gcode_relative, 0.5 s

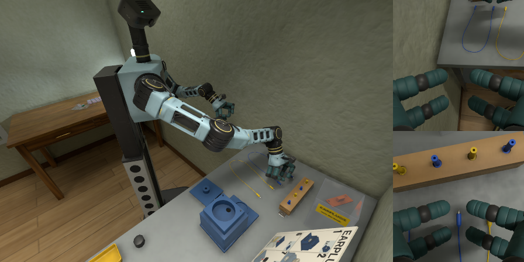R 583 -368 37, 14 -46 -88, -95 -31 1, 16, tips 19 -16 109, 19 16 109, -19 16 109, -19 -16 109. L 463 15 173, 53 -55 -64, -80 -58 -17, 22, tips 19 19 109, 19 -19 109, -19 -19 109, -19 19 109. Base. Camera 159 -853 697, 9 83 -55, 98 -16 -8

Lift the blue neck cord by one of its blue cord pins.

T1 G91 G1 X1.2 Y-2.6 Z-13.8 A0.0 B0.0 C0.0 S16.2
T2 G91 G1 X0.0 Y0.0 Z0.0 A0.0 B0.0 C0.0 S22.3
